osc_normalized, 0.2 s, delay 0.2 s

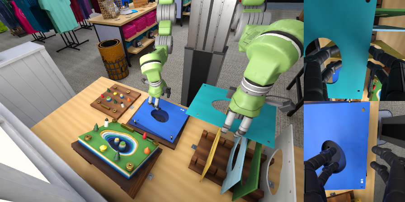R 449 -43 102, -21 0 -98, -98 6 21, 71, tips 18 -43 146, 18 43 147, -18 43 146, -18 -43 146. L 538 284 234, 0 -1 -100, 100 1 0, 54, tips 18 34 146, 18 -36 146, -18 -32 146, -18 34 146. Base. Camera 873 236 622, -55 -44 -71, -54 83 -10

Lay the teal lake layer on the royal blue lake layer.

[0.000, 0.016, 0.000, 0.001, 0.007, -0.006, -0.12, 0.000, 0.000, 0.000, 0.000, 0.000, 0.000, 0.000, 0.000, 0.000, 0.000, 0.000, 0.000, -0.001, 0.000, 0.002, 0.000, 0.000, 0.000, 0.37, 0.000, 0.000, 0.000, 0.000, 0.000, 0.000, 0.000, 0.000, 0.000, 0.000, 0.000, 0.000, 0.000, 0.000, 0.000]
